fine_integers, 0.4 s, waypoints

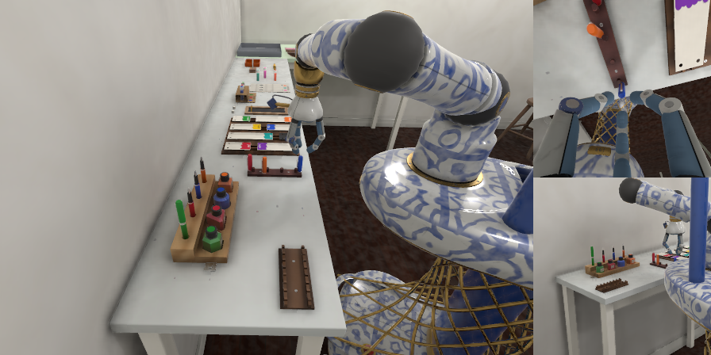R 407 6 91, 0 0 -100, -36 -93 0, 27, tips 0 -22 146, 19 10 146, -19 11 146. Base. Camera 193 695 471, 35 -75 -56, -90 -43 2
40735,626,9101,-30892,5712,-4,2749,0,-2173,14619,1897,1038,14618,-1894,1094,14631,0,0,0

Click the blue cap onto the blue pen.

40627,711,5662,-30908,5691,-1,2754,0,-2194,14615,1893,1024,14622,-1907,1093,14626,-12,-10,-1
